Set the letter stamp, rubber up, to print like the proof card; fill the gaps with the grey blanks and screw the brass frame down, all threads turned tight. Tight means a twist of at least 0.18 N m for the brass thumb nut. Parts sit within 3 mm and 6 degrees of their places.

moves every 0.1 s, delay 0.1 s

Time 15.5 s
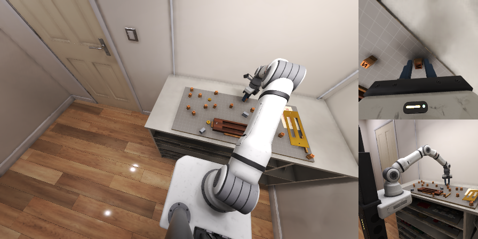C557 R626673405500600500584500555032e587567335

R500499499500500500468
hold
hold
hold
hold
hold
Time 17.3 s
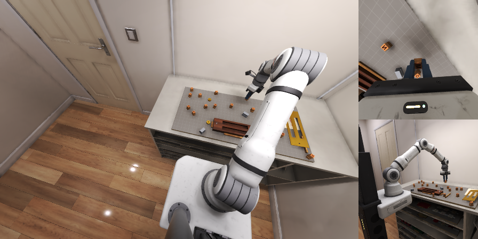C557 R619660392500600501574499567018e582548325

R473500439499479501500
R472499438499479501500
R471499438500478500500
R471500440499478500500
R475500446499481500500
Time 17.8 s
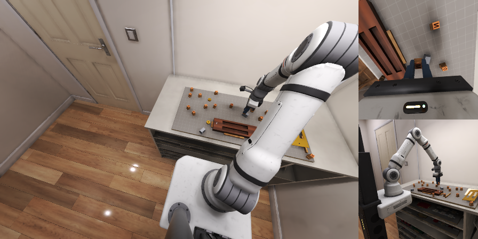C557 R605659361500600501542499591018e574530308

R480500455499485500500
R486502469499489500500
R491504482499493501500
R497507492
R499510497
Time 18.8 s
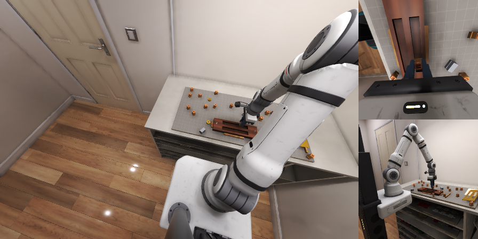C557 R598664346499600499526501597018e572527303

hold
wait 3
R500501500
R501503499
R502505499
R503505499
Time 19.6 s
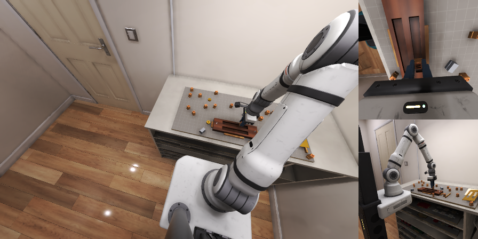C557 R598665346499600499526501597018e573527303

R503504499
R502504499
R501505499
R500506500
R500506500
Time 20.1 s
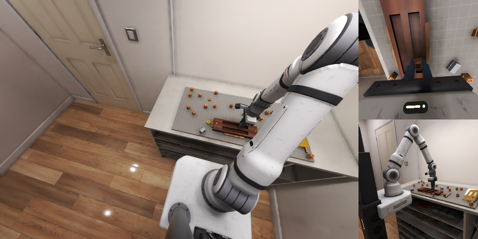C557 R599668345499600499526501597018e575529305

R500505500
R500505500
R500504500
hold
R500501500
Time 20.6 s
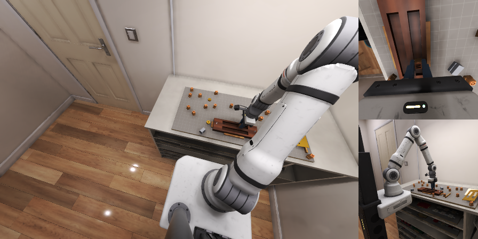C557 R599670345499600499526501597018e576530307

hold
hold
R500501500500500500510
R500501500500500500508
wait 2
R500498499
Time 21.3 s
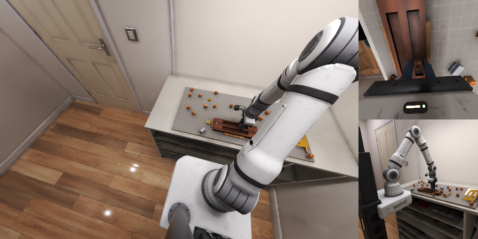C557 R599670345499600499526501597026e576531307

R500496499
R500492500
R500487500
R501485497501497500506
R503486489500493500500
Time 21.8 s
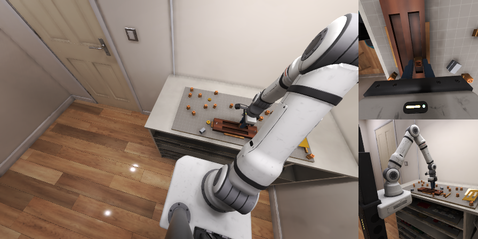C557 R599666345499600500524500597027e574528303

R507489478500486500500
R512494464500478500500
R514498454500471500500
R515501451500469500500
R513503457500472500500
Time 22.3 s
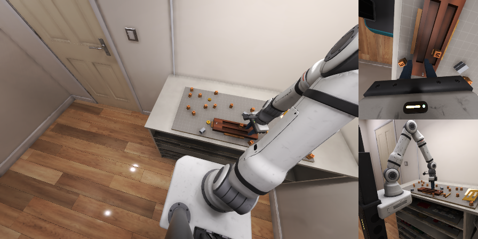C557 R605663326499600500484500599032e576523292

R510506469500480500500
R506507482499488499500
R502506492
R501504499500498500500
R500502500
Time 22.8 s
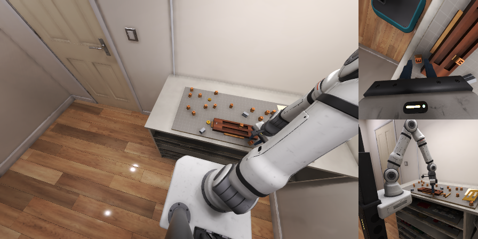C557 R608666317499600500464500593032e580523289

R500501500500500500500
hold
hold
hold
R500502500
R500504500
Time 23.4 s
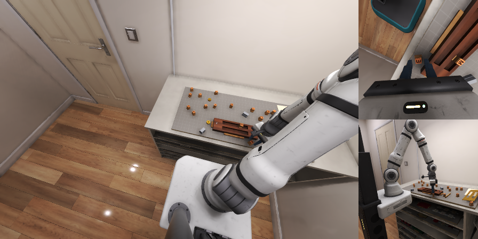C557 R608666317500600500464500593032e580523290

R500507500
R500510500
R499512500
R499511500
R500508500
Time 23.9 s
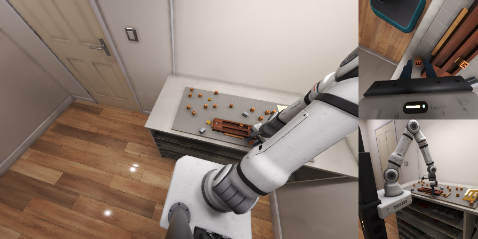C557 R608671317499600500464500593032e583526293

R500505500
R500503500
hold
hold
R500499500500500500468
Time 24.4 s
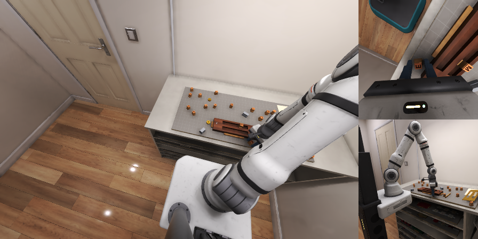C557 R608673317499600500464500593032e584527294

hold
hold
hold
hold
hold
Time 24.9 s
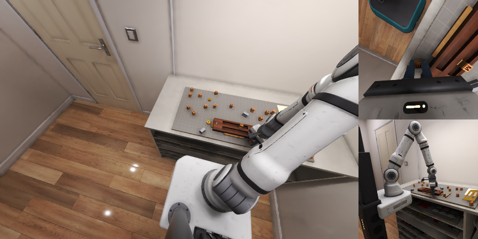C557 R608673317499600500464500593018e584527294

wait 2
R500497500
R500494500
R500488500
R500483500
R499479501500501500500
R498478504500503500500
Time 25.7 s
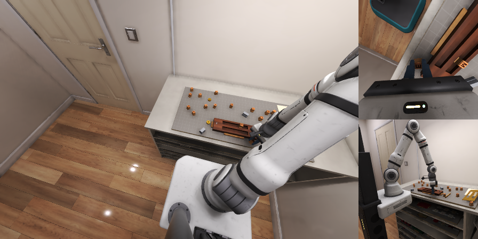C557 R608667317499600500464500593018e579523290

R494480514500508500500
R489484525500514500500
R483491536500522500500
R479496544500527500500
R478500546500528501500
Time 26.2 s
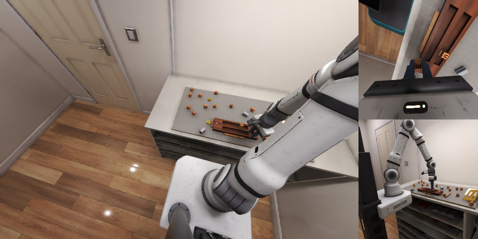C557 R602659329500600500489500599018e572522293

R480501543500526501500
R485505532500520500500
R491508520501513500500
R496511510501507500500
R499511503
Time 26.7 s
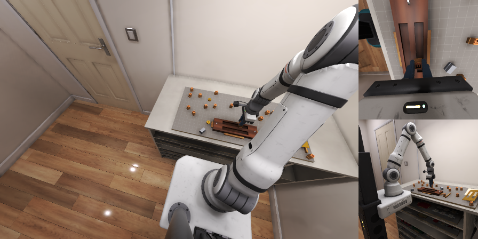C557 R595661346500600499523501597018e570525301

R500510501
R500506500
R500503499
R500502499
hold
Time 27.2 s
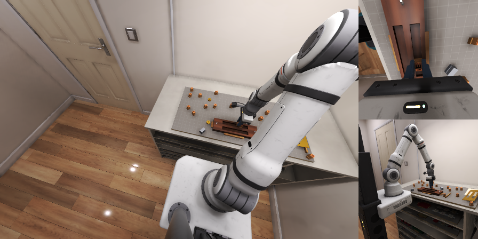C557 R594665347500600500525500597018e571527305

hold
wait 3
R500501500
R501502500
R501503499
R501504499
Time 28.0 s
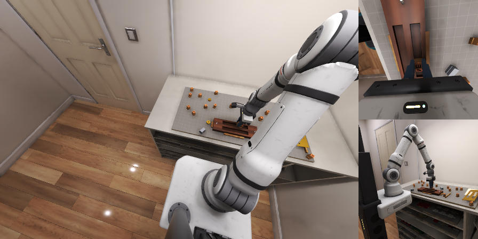C557 R595666347500600500525500597018e572528305

R500505499
R500505500
R501506500
R501506500
R500505500
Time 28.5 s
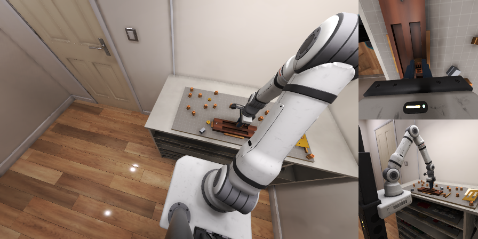C557 R595669346500600500525500597018e573529307

hold
hold
hold
R500500500500500501510
R500500500500500501508
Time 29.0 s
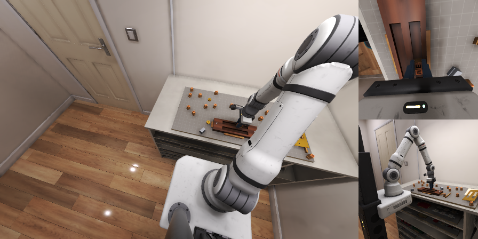C557 R595670346500600500525500597018e573530307

hold
hold
R500499500
R500496500
R500492500
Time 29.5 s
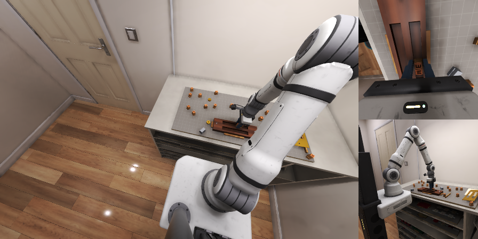C557 R595669346499600500525500597026e573530307

R500488500
R496487502500501500506
R488487505500504500500
R477490512500507499500
R463494519500511500500
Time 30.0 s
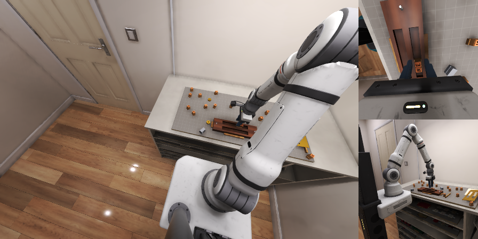C557 R590663349500600500530500595032e568526304

R451498525500514500500
R443500529500517500500
R440500531500518500500
R439500532500518501500
R439500531500518501500
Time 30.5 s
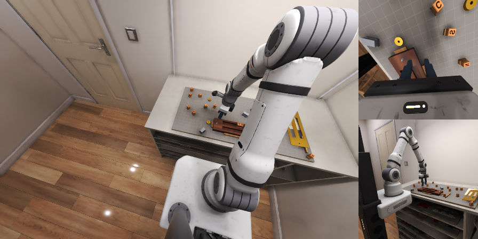C557 R561663364500600499557500582032e553528312

R438500531501518501500
R438500531501518501500
R438500532500518501500
R441500531500517501500
R447501528500516501500
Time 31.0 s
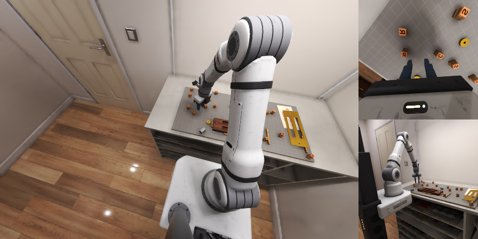C557 R530663380500600500580500560032e537534320

R457503522500513501500
R471506515500509500500
R484508509501505500500
R493506504
R498504501
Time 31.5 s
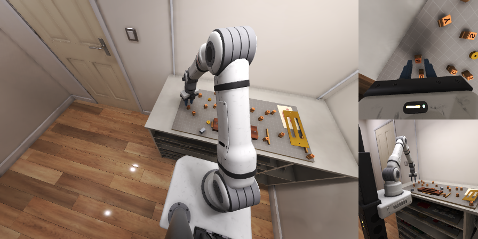C557 R516666387500600500588500548032e530539324

R500502500
hold
hold
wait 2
R501502499
R501504499
